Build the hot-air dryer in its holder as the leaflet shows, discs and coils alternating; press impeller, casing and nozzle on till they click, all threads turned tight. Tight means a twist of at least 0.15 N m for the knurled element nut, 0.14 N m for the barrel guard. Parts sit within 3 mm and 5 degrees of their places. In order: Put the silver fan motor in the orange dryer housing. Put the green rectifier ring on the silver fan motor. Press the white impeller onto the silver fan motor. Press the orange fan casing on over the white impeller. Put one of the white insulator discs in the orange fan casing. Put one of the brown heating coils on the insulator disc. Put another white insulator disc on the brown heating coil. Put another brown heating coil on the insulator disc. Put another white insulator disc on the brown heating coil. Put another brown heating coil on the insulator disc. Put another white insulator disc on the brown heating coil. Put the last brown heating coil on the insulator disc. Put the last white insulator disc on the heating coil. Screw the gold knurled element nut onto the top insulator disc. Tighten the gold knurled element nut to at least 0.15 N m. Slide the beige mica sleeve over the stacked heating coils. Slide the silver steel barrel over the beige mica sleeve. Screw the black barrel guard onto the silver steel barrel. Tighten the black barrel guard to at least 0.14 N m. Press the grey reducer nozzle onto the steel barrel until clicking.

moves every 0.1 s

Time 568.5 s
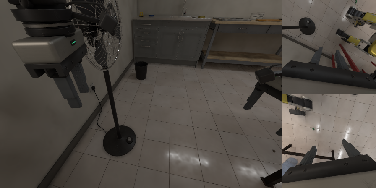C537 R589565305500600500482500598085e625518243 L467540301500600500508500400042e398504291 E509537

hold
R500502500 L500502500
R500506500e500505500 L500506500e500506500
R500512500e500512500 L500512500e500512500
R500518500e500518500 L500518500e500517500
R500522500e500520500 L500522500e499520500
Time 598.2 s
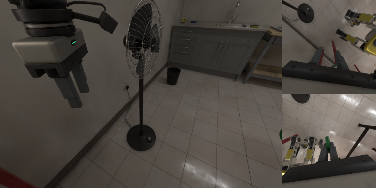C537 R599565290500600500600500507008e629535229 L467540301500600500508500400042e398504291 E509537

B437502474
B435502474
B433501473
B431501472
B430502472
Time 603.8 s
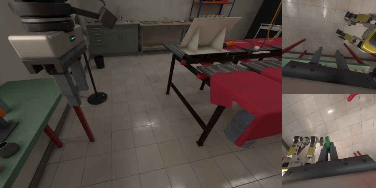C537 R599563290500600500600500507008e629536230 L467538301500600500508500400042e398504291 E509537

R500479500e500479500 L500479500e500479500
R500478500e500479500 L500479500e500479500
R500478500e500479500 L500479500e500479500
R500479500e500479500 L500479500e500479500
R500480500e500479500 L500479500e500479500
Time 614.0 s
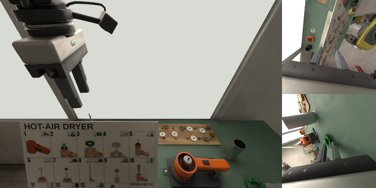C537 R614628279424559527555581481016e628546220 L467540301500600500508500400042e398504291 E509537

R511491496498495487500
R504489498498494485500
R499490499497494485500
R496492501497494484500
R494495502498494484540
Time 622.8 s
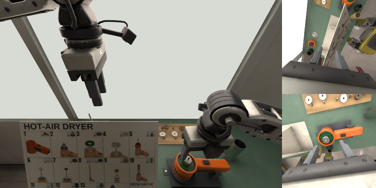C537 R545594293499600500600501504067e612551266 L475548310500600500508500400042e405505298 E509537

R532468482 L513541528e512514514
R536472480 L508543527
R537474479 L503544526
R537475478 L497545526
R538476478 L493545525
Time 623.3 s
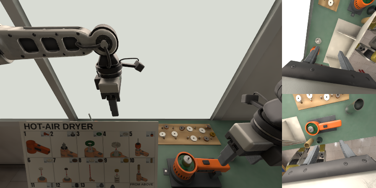C537 R564578281499600500600501504067e625540246 L479572325500600499508499400062e410516305 E509537

R539476479 L489545523
R539477479 L486545521
R538477478 L483545519e494517499
R538478478 L481544517
R539479478 L480544516
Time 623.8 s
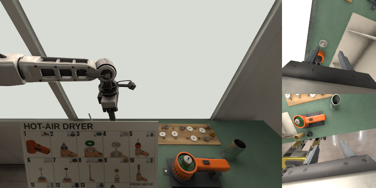C537 R585565269499600500600501504067e629531215 L471596336500600500508500400062e408526305 E509537

R540480478 L481546514
R540482478 L483547511
R538486478 L486545508
R531495482 L491538505
R523503487e488491475 L495529503
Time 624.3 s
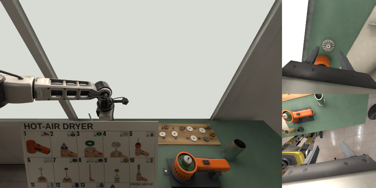C537 R606557258499600500600501504067e622525191 L463620342500600500508500400062e407538305 E509537

R512505494e493493487 L498516502
R504502498e497495496 L500505500
Re500500501
L500500500
hold
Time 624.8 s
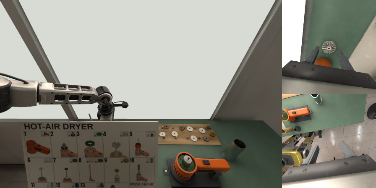C537 R609558256499600500600501504067e620524188 L462625342500600500508500400062e408540305 E509537

L500502500
L500514500
L499525500
L499520500
L500509500
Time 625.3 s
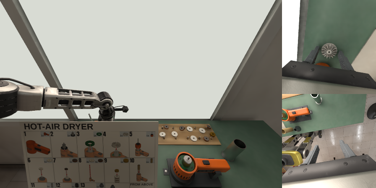C537 R609558256499600500600501504067e621524188 L462632342500600500508500400062e410544306 E509537

hold
hold
L500500500500500500496
hold
L500500500500500500496
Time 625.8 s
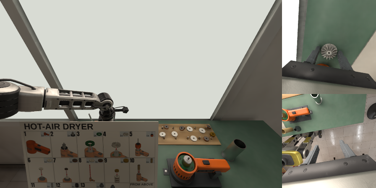C537 R609558256499600500600501504067e621524188 L462633342500600500508500400058e410544306 E509537

hold
L500500500500500500496
hold
L500499500500500500496
hold
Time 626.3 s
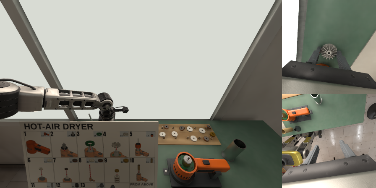C537 R609558256499600500600501504067e621524188 L462633342500600500508500400051e410544306 E509537

hold
hold
L502484500
L505466500e495480500
L512455501
R500500500 L520454500
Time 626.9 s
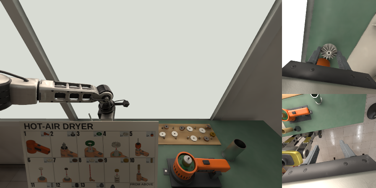C537 R609558256499600500600501504067e621524188 L465620342500600500508500400051e409537306 E509537

L530457500
L537462498
L543467496
L546471494
L548476490
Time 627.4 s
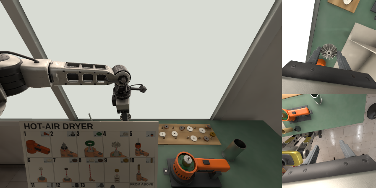C537 R609558256499600500600501504067e621524188 L485600340500600500508500400051e421529312 E509537

L549480487
L549484483e538490508
L548486479
L546488475
L545490471
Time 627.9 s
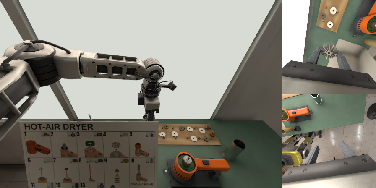C537 R609558256499600500600501504067e620524188 L512592330500600500508500400051e442525315 E509537

L542491468
L540493464
L538496461
L535499459
L531505457
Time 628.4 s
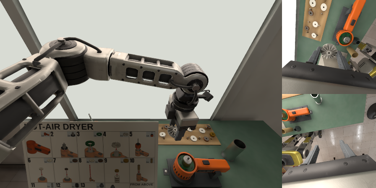C537 R609558256499600500600501504067e620524188 L533588309500600500508500400051e462524313 E509537

L527510458
L519517469
L511521481
L504515491
hold
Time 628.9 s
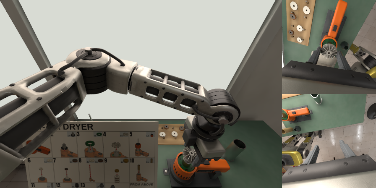C537 R609558256499600500600501504067e620524188 L542596295500600500508500400051e473528310 E509537

hold
hold
L500504500500500500490
L500507500
L500508500
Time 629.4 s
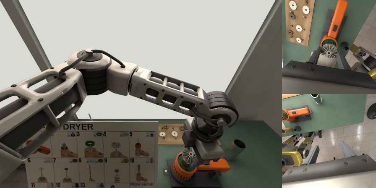C537 R609558256499600500600501504067e621524188 L542598295500600500508500400051e473528310 E509537

L500506500
L500505500
L500505501
L500504501
hold
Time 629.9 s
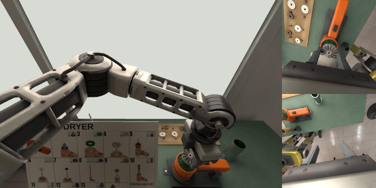C537 R609558256499600500600501504067e621524188 L542600295500600500508500400051e473530311 E509537

hold
L500501501
L500497501
L500491501
L500487500
L500491499
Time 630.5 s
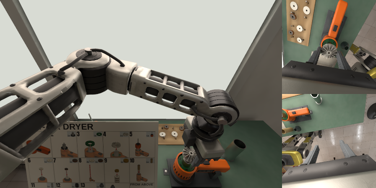C537 R609558256499600500600501504067e621524188 L542596295500600500508500400051e473528311 E509537

hold
hold
L500505500
L500510500
L500510500
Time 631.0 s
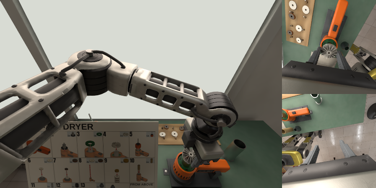C537 R609558256499600500600501504067e621524188 L542599295500600500508500400051e473529310 E509537

L500507500
L500506500
L500506500
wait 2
L500501500
L500497500
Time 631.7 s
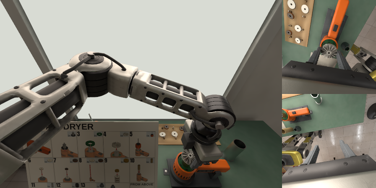C537 R609558256499600500600501504067e621524188 L542600295500600500508500400051e473530311 E509537

L500491500
L500488500
L500492500
hold
hold
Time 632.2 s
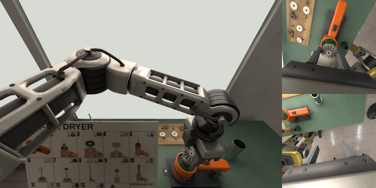C537 R609558256499600500600501504067e621524188 L542596295500600500508500400051e473528310 E509537

hold
L500505500
L501509500
L501509500
L500507500
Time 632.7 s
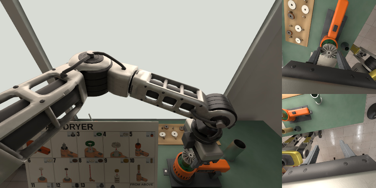C537 R609558256499600500600501504067e620524188 L542599295500600500508500400051e473529310 E509537

L500506500
L500506500
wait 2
L500502500
L500497500
L500492500
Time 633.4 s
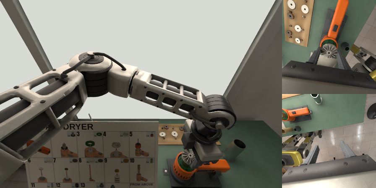C537 R609558256499600500600501504067e620524188 L542599295500600500508500400051e473529310 E509537

L500488500
L500492500
hold
hold
L499505500
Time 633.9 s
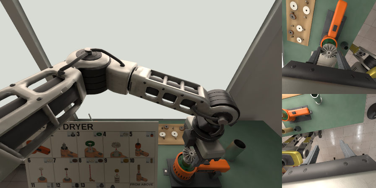C537 R609558256499600500600501504067e621524188 L542596295500600500508500400051e473528310 E509537

L498509500
L499509500
L500506500
L500505500
L500505500
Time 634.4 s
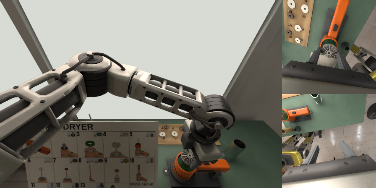C537 R609558256499600500600501504067e621524188 L541600295500600500508500400051e473530311 E509537

L500504500
hold
hold
hold
L500505500
L500509500
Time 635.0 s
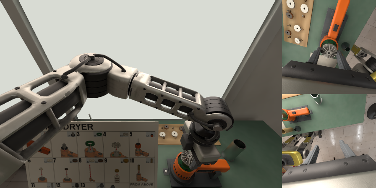C537 R609558256499600500600501504067e621524188 L541602295500600500508500400051e473531311 E509537

L500510500e503503499
L500509500e503501499
L500511500
L500514500
hold
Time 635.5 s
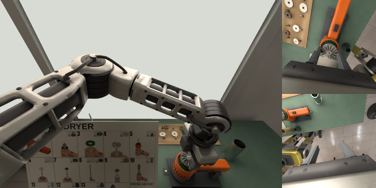C537 R609558256500600500600500504067e621524188 L542604295500600500508500400051e474531311 E509537

hold
hold
L499507500
L500501500
L500497500
L500495500
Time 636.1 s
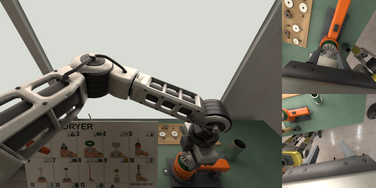C537 R609558256499600500600501504067e620524188 L541603295500600500508500400051e473530310 E509537

hold
hold
hold
L500502500
L500504500
hold
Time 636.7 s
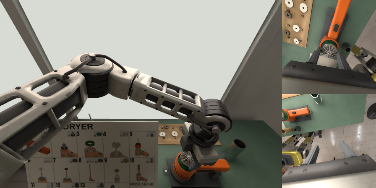C537 R609558256499600500600501504067e621524188 L542603295500600500508500400051e473530310 E509537

L500501500500500500511
hold
hold
hold
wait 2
L499483501
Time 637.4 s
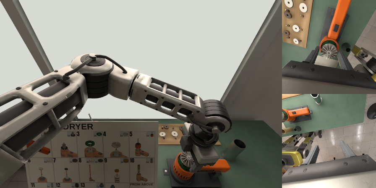C537 R609558256499600500600501504067e621524188 L542603295500600500508500400062e473531310 E509537

L497465503500500500466
L492456510
L485456518
L477463528
L470472534
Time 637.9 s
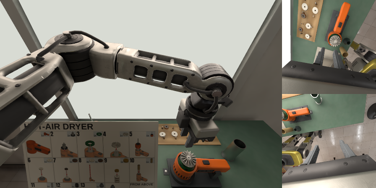C537 R609558256499600500600501504067e620524188 L535582303500600500508500400028e464520312 E509537

L465481536
L462488537
L459495535
L457499533
L454502531
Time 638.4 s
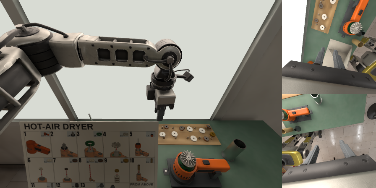C537 R609558256499600500600501504067e621524188 L514576322500600500508500400028e442518314 E509537

L453504529
L452507526
L451508523
L450509520
L449509518e463503486
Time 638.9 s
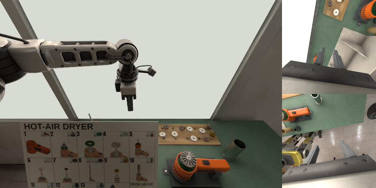C537 R609558256499600500600501504067e621524188 L487580336500600500508500400028e420522310 E509537

L448510515
L448510512
L447512509
L447513506
L448514503
